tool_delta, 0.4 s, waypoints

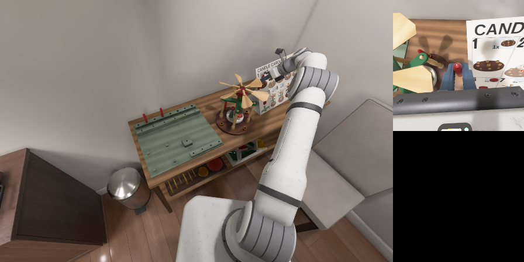R 378 539 786, -44 79 42, 77 10 63, 13. Camera 776, 0 79 61, 100 0 0

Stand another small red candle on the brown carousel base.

R428478547525498463496
